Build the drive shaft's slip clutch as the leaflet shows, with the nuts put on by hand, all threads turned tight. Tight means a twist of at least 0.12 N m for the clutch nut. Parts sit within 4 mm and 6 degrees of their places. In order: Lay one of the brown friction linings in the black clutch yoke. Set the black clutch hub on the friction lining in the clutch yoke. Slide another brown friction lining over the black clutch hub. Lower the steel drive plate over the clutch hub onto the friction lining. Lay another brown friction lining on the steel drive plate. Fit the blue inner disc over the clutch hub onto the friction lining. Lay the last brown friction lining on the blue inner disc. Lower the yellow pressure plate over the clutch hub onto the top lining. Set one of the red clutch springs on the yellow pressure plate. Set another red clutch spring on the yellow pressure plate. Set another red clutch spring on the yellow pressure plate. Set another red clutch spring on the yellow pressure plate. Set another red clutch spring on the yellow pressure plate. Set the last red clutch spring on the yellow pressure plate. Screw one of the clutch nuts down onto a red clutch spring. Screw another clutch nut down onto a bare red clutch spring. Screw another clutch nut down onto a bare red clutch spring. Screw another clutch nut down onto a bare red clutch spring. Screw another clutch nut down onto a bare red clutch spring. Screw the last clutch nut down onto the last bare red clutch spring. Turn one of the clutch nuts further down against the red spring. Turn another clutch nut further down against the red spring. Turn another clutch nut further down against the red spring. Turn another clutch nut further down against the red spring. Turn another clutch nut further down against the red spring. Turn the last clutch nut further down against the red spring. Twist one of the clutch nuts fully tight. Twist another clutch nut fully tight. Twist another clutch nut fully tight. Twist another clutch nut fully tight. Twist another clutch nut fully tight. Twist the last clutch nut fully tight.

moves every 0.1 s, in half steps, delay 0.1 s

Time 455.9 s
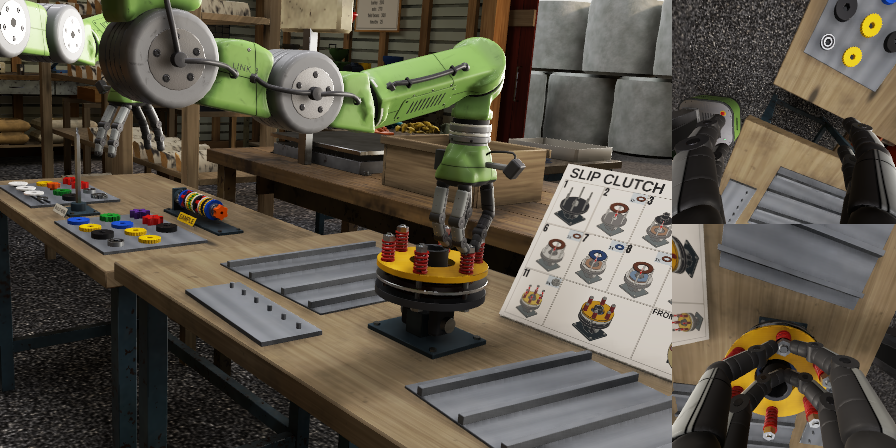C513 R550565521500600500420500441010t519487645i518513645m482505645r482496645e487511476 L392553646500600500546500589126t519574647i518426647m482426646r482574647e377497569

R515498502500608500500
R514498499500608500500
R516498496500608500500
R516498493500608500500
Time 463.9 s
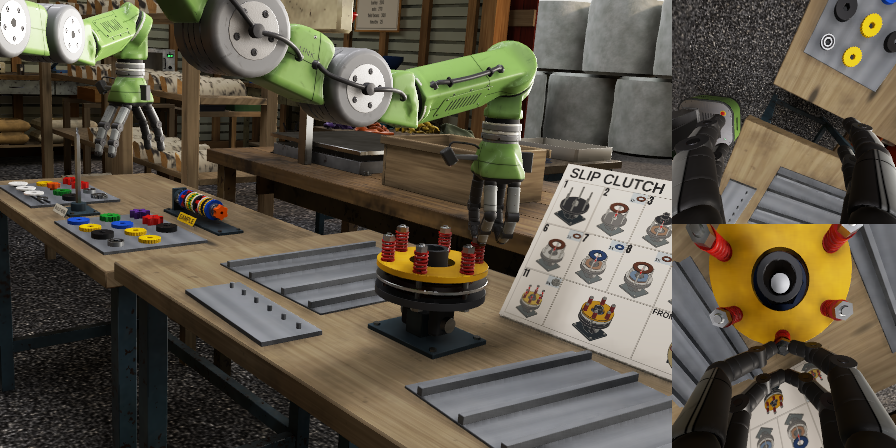C513 R563565535500600500494500600009t518486646i518511646m482505645r482496644e502509488 L392553646500600500546500589126t519574647i518426647m482426646r482574647e377497569

Ri498458469
Ri498458469
Ri498457469
Ri498457469
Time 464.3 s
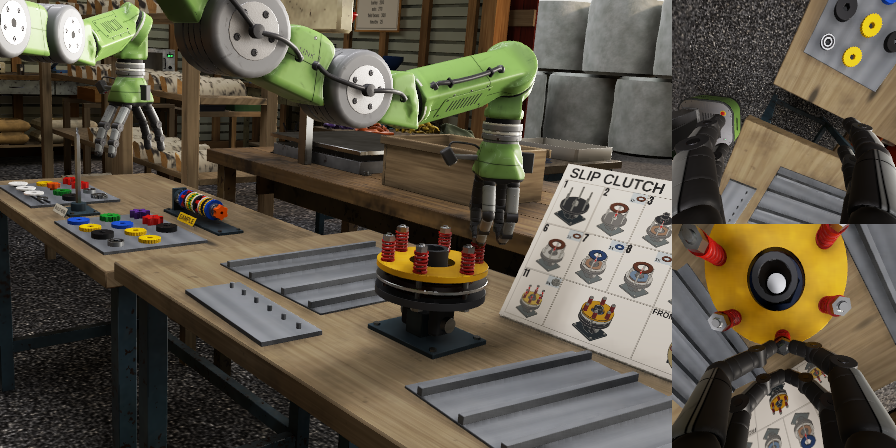C513 R564565535500600500497500600009t519486646i518512646m482505645r482496644e502509488 L392553646500600500546500589126t519574647i518426647m482426646r482574647e377497569

Ri498457469
Ri498457469
R496496495i498457469
Ri498457469
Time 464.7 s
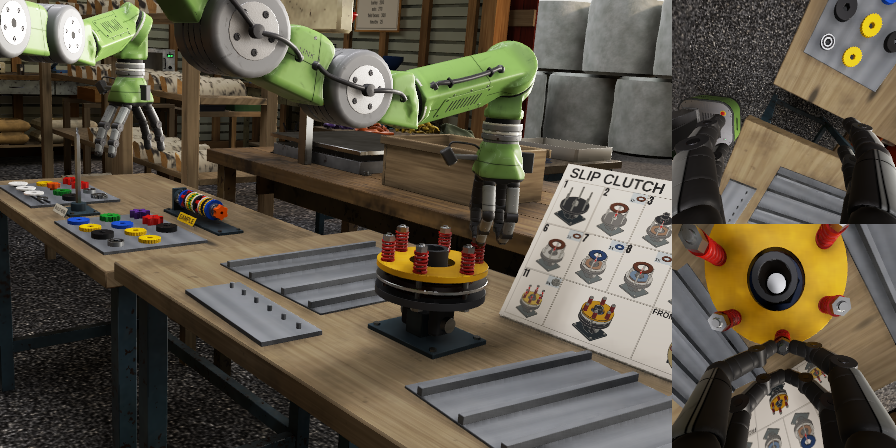C513 R563565534500600500497500600010t519487646i518512646m482505645r482496644e501509488 L392553646500600500546500589126t519574647i518426647m482426646r482574647e377497569

Ri498457469
Ri498457469
Ri498457469
R498496496500506500500i498457469
R497496494500516500500i498457469
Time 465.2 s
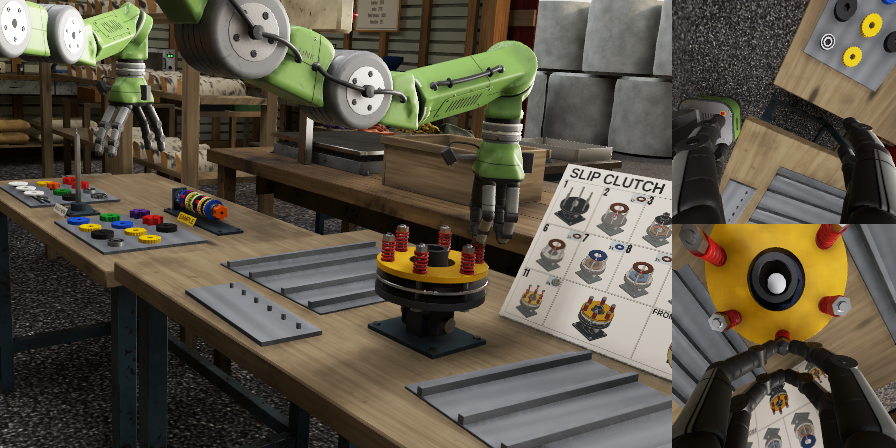C513 R563565534500600500497500600010t519486646i518512646m482505645r482496644e501509488 L392553646500600500546500589126t519574647i518426647m482426646r482574647e377497569

R497496494500522500500i498457469
R497496494500524500500i498457469
R497496494500524500500i498457469
R495496493498524499500i498457469
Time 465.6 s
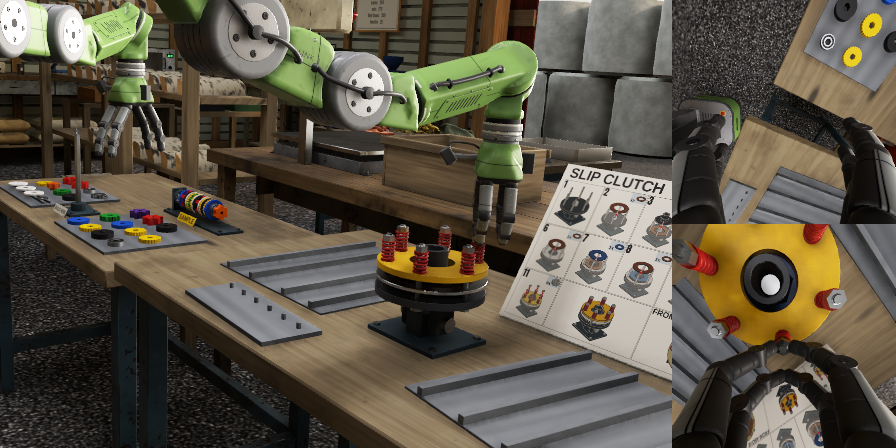C513 R563565534500600500513500599010t518486646i518512646m482505645r482496644e501510487 L392553646500600500546500589126t519574647i518426647m482426646r482574647e377497569

R495496493498524499500i498457469
R495498493500526500500i498456469
R495498493502526501500i498456469
R495496493500524500500i498456469
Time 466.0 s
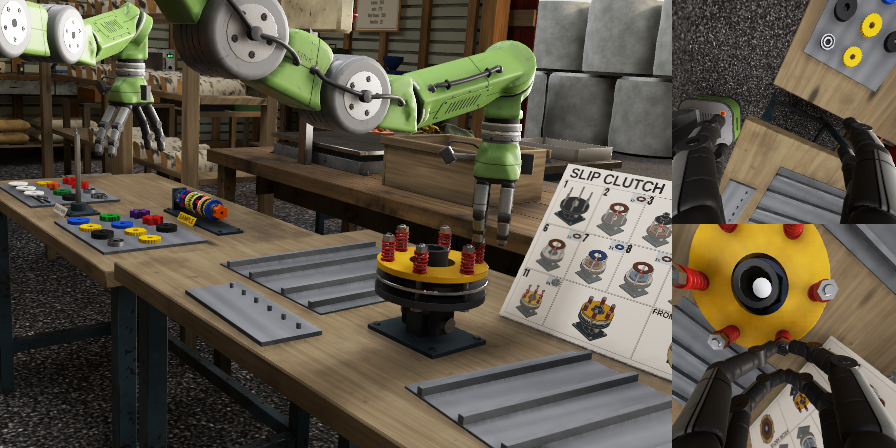C513 R563565533500600500531500595010t518487646i518513646m482505645r482496644e501511487 L392553646500600500546500589126t519574647i518426647m482426646r482574647e377497569

R496498495500520500500i498456469
R496498495i498456468
Ri498456468
Ri498456468
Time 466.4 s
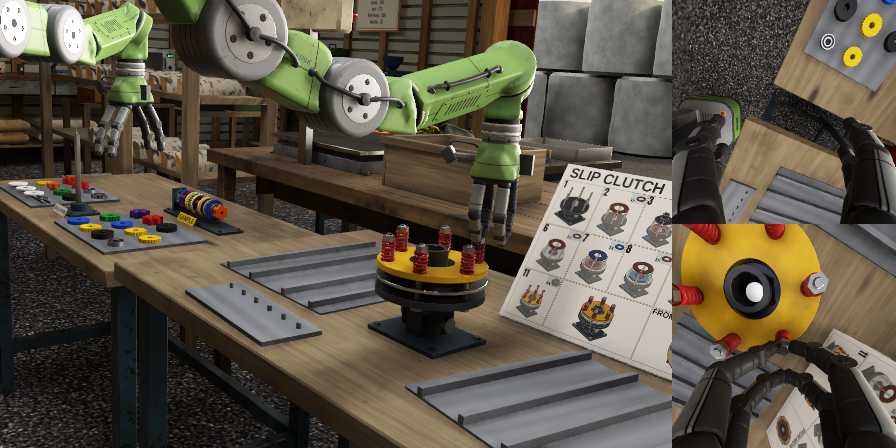C513 R563565532500600500541500591010t518487646i518513646m482505645r482496644e500511487 L392553646500600500546500589126t519574647i518426647m482426646r482574647e377497569

Ri498456468
Ri498456468
Ri498456468
Ri498456468
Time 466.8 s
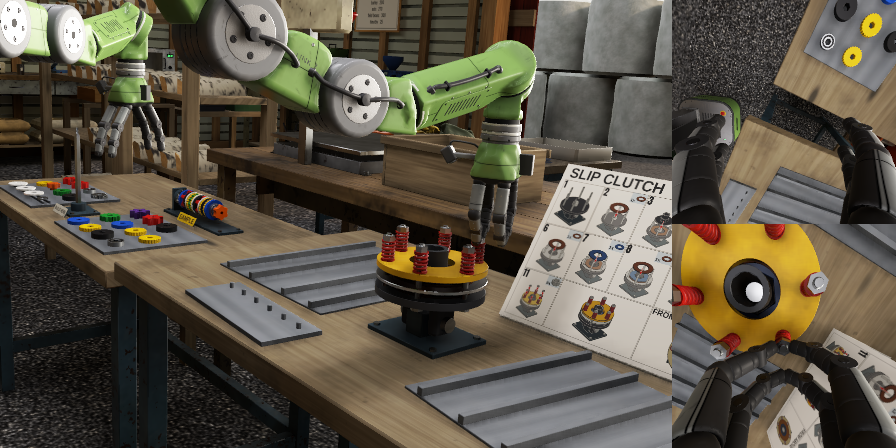C513 R563565532500600500541500591010t518487646i518513646m482505645r482496644e500511487 L392553646500600500546500589126t519574647i518426647m482426646r482574647e377497569

R497498498500502500500i498456468
R496498495500510500500i498456468
R496496495500518500500i497456468
R496498495499524502500i497456468
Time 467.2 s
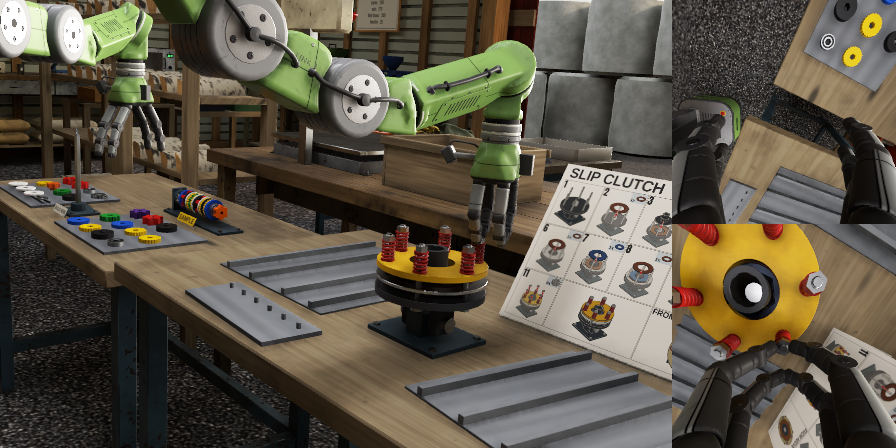C513 R563565532500600500546500589009t518487646i518512646m482505645r482496644e500512486 L392553646500600500546500589126t519574647i518426647m482426646r482574647e377497569

R496498495499526502500i497457468
R494498494498526499500i497457469
R494498494498524499500i497457469
R496498495500514500500i497457469
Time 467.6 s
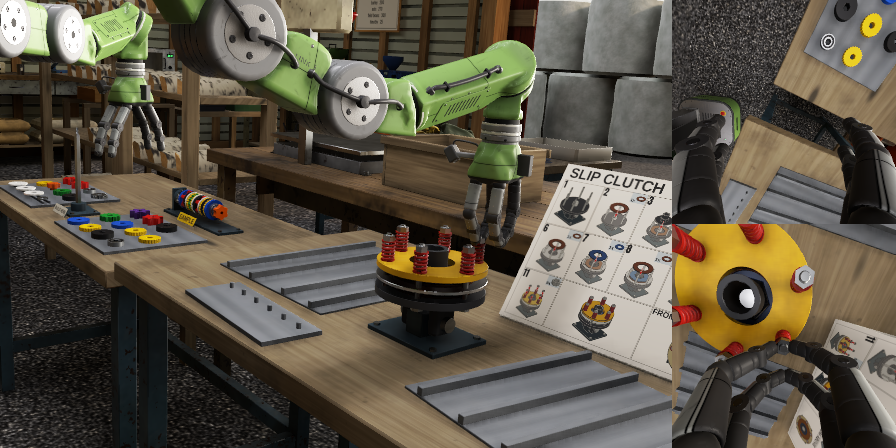C513 R563565531501600500561500579009t518487646i518512646m482505645r482496644e500513486 L392553646500600500546500589126t519574647i518426647m482426646r482574647e377497569

Ri497457469
R497498498i497457469
Ri497457469
Ri497457469
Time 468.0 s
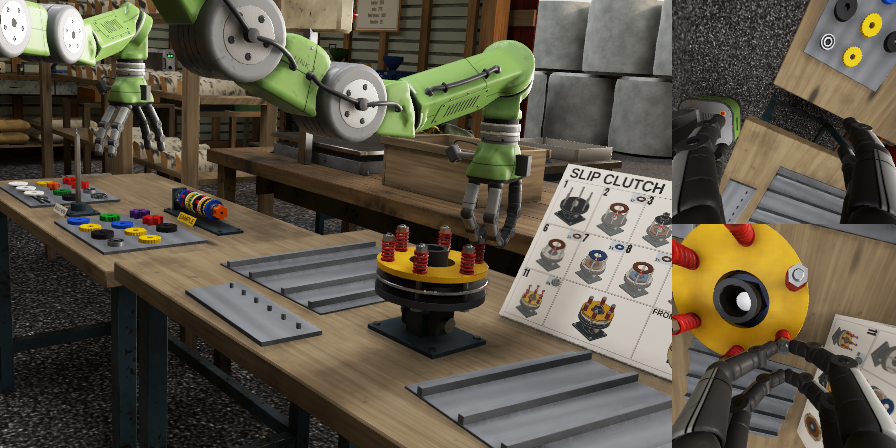C513 R563565531500600500564500577009t518487646i518512646m482505645r482496644e500513486 L392553646500600500546500589126t519574647i518426647m482426646r482574647e377497569

Ri497457469
R495498497499506502500i497457469
R495498497499516502500i497457469
R494498494500520500500i497457469
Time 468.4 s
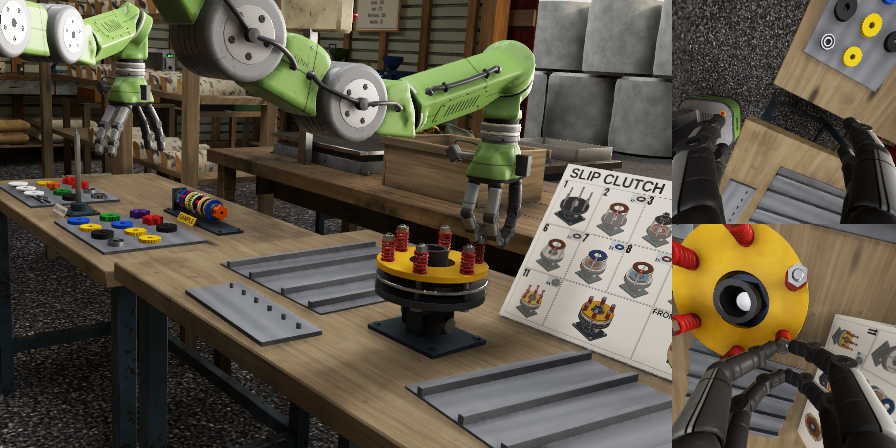C513 R562565531500600500566500575010t518487646i518512646m482505645r482496644e500513486 L392553646500600500546500589126t519574647i518426647m482426646r482574647e377497569

R494498494500522500500i497457469
R493498496500522500500i497456469
R493498496500522500500i497456469
R495498497500518500500i496456469
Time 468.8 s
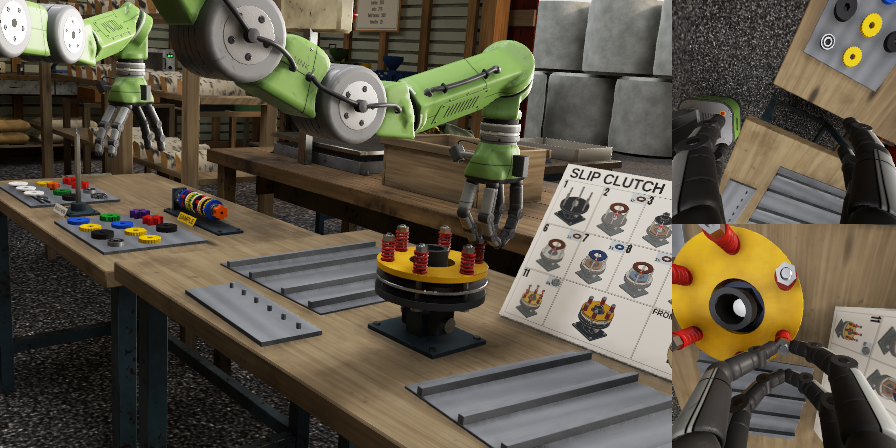C513 R562565531500600500577500564010t518486646i518513646m482505645r482496644e499514485 L392553646500600500546500589126t519574647i518426647m482426646r482574647e377497569

Ri496456468
Ri496456468
R497498498i496456468
Ri496456468
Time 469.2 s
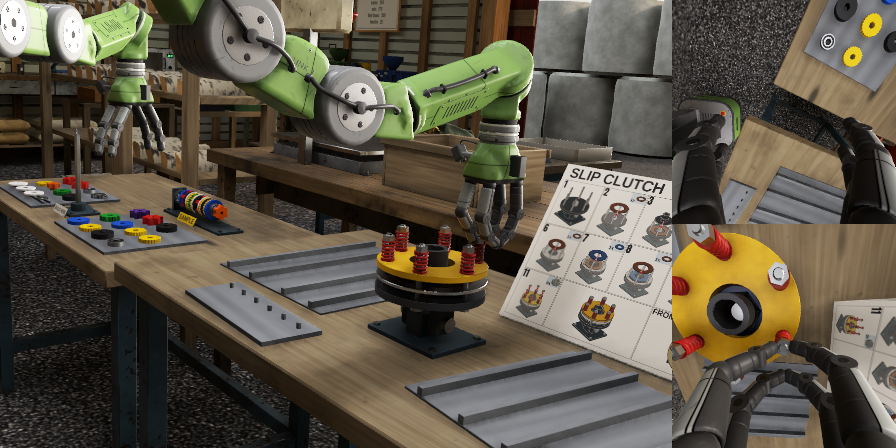C513 R562565531500600500581500559010t518486646i518513646m482505645r482496644e499514485 L392553646500600500546500589126t519574647i518426647m482426646r482574647e377497569

R497498498500502500500i496456468
R495496497500510500500i496456468
R493496496500516500500i496456468
R493498496500520500500i496456468
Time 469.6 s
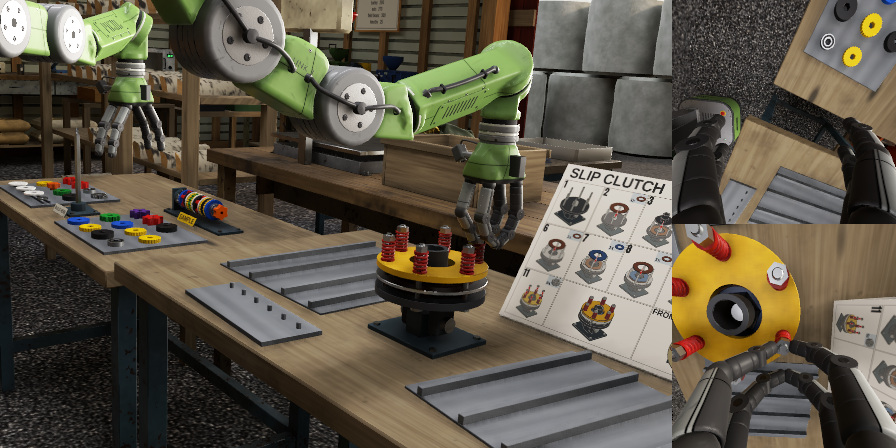C513 R562565530500600500583500556010t518487646i518513646m482505645r482496644e499514485 L392553646500600500546500589126t519574647i518426647m482426646r482574647e377497569

R493498496500520500500i496456468
R493496496500520500500i496456468
R495496497499518502500t502531481i495456468
R495498497499512502500i495456468
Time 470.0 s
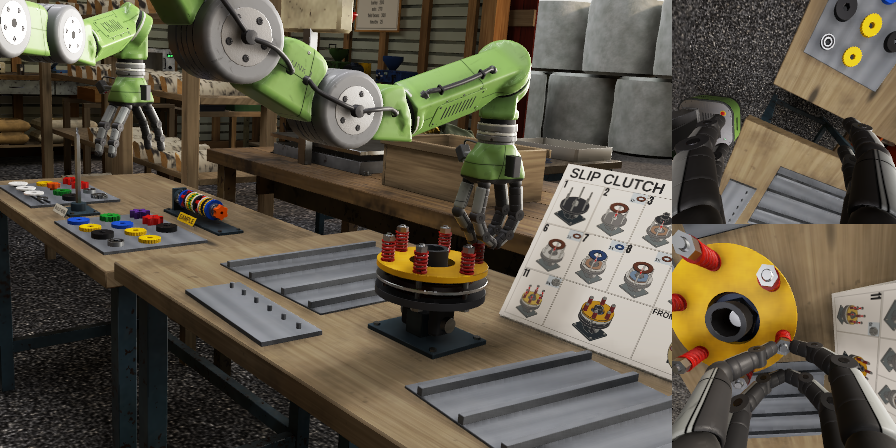C513 R561565530500600500590500544010t518487646i518513646m482505645r482496644e499515485 L392553646500600500546500589126t519574647i518426647m482426646r482574647e377497569

Ri495456468
Ri495456468
Ri495456468
R497496498500504500500i495456468
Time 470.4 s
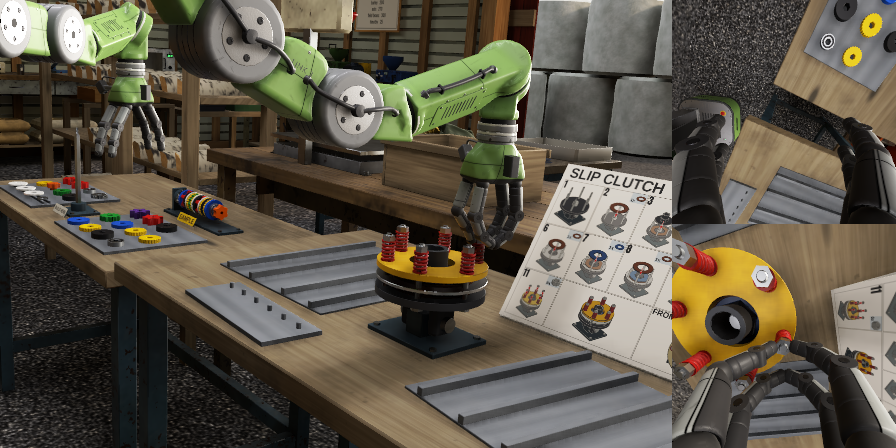C513 R561565530500600499591500541010t518487646i518513646m482505645r482496644e499515485 L392553646500600500546500589126t519574647i518426647m482426646r482574647e377497569

R495496497500514500500i495456468
R493496496500522500500i495456468
R492496498500526500500i495456468
R492498498500524500500i495456468
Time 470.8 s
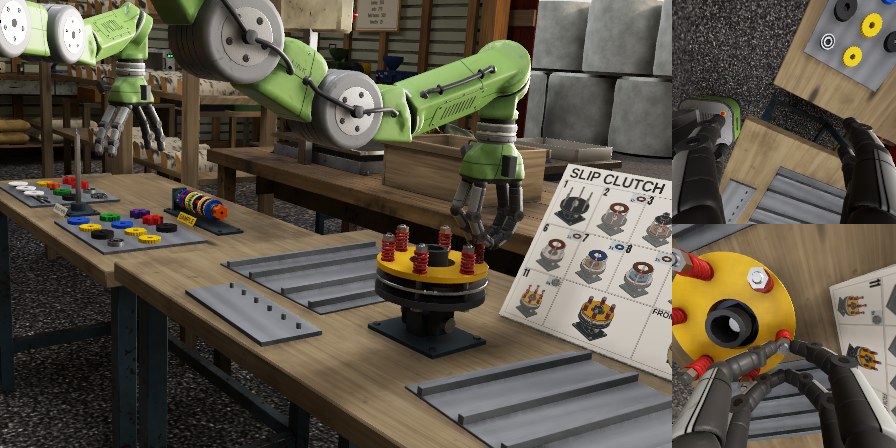C513 R560565530500600499595500531010t518486646i518513646m482505645r482496644e498515485 L392553646500600500546500589126t519574647i518426647m482426646r482574647e377497569

R495496497500516500500i495456468
Ri495456468
R496498500i495456468
R496498500502502501500i495456468
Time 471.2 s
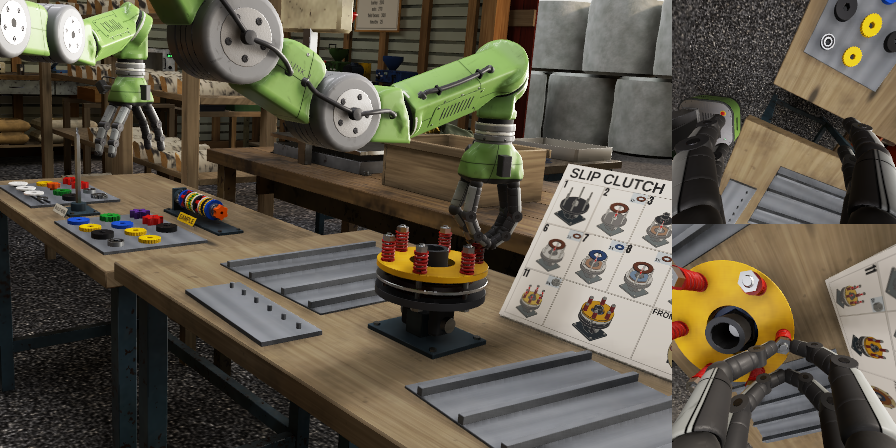C513 R560565530500600499597500523010t518486646i518513646m482505645r482496644e498516485 L392553646500600500546500589126t519574647i518426647m482426646r482574647e377497569

Ri495456468
Ri495456468
R496496500500504500500i495456468
R494496499500512500500i495456468
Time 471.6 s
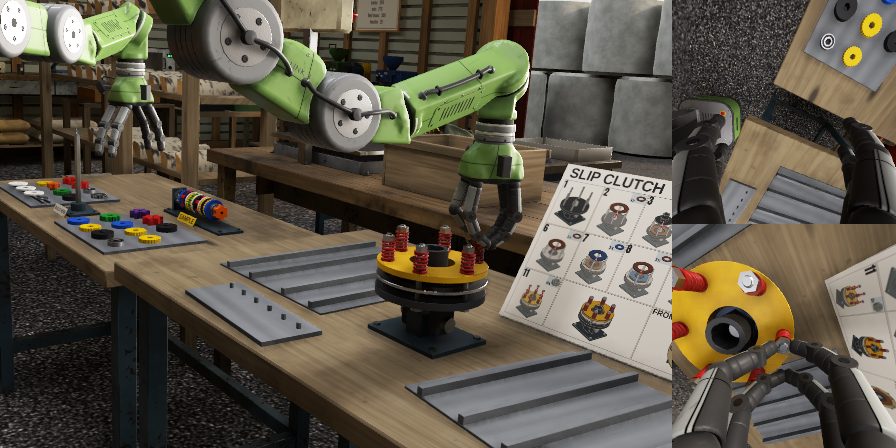C513 R560565530500600500597500522010t518486646i518513646m482505645r482496644e498516485 L392553646500600500546500589126t519574647i518426647m482426646r482574647e377497569

R494498499500518500500i495456468
R494498499500522500500i494456468
R494498499500522500500i494456468
Ri494456468
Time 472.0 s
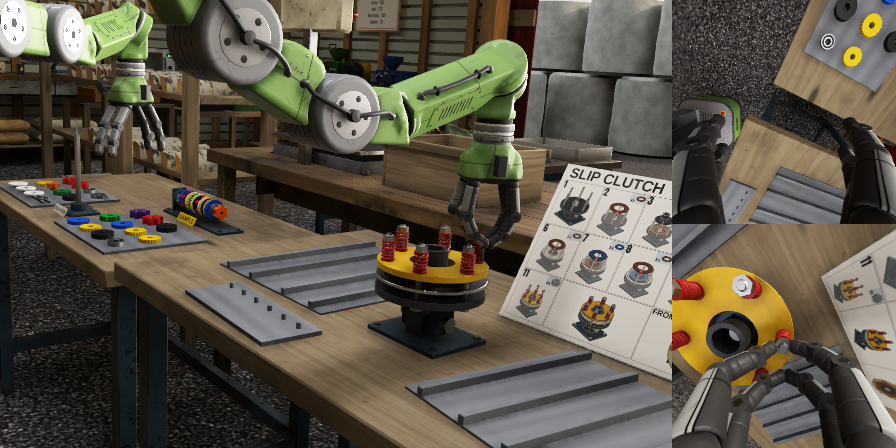C513 R560565529501600499600499510011t518486646i518513646m482505645r482496644e497517484 L392553646500600500546500589126t519574647i518426647m482426646r482574647e377497569

R495496504502506501500i494456468
Ri494457469
Rt500530482i494457469
R496498502500500500500i494457469
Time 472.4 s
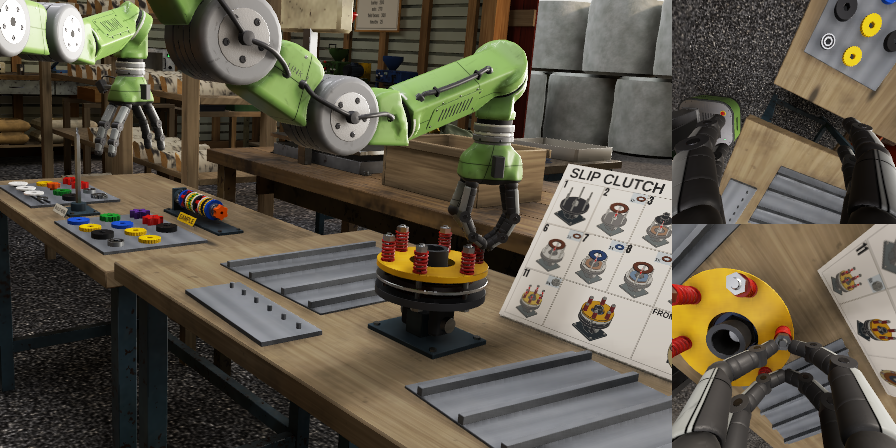C513 R559565528500600500600500505008t519487645i518512646m482505645r482496644e497517484 L392553645500600501546499589126t519574647i518426647m482426646r482574647e378497569

Ri494457469
R498498503i494457469
Ri494458469
Rt500525486i498464477m500467477r500533477
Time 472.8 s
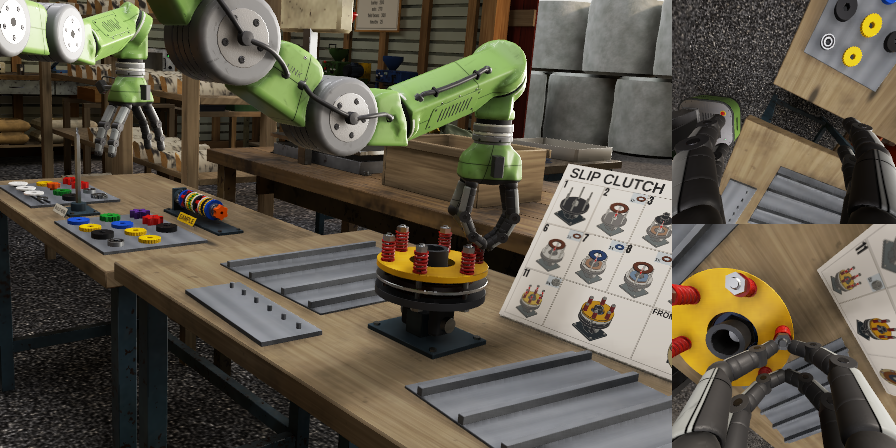C513 R559565528501600499600499505008t519487645i518511646m482505645r482496644e497517484 L392553645500600500546499589126t519574647i518426647m482426646r482574647e377497569

R496498507t500510496i498485494m500486493r500514493
R496496511502496501500t500499500i500501500m500501500r500499500
R496496511502494501500t500499500i500501500m500502500r500498500
R495496509500494500500t500499500i500501500m500503500r500497500
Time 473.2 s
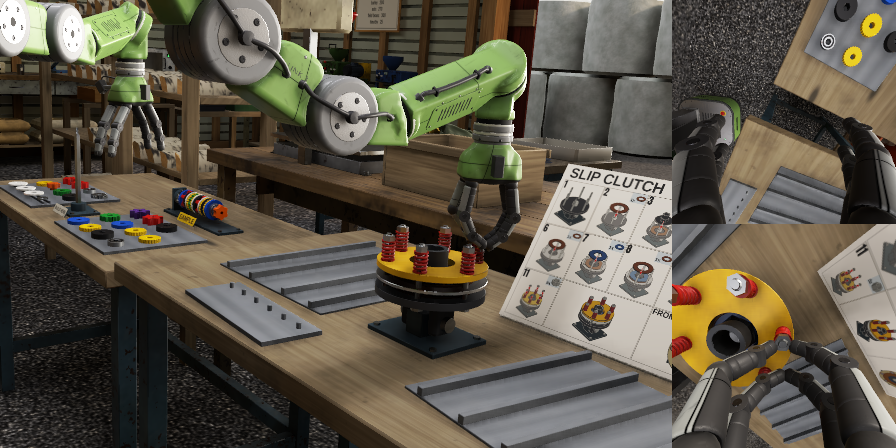C513 R559565529500600500600500507014t519485646i518515647m482507645r482494645e497517484 L392553645500600500546499589126t519574647i518426647m482426646r482574647e377497569

R497498505500492500500t500499499i500500499m500503499r500497499
R499498502500482500500t500496500i500502499m500506500r500494500
R505496499500450500500t500494500i500503499m500510501r500489501
R512496500500414500500i500504500m500510502r500490502
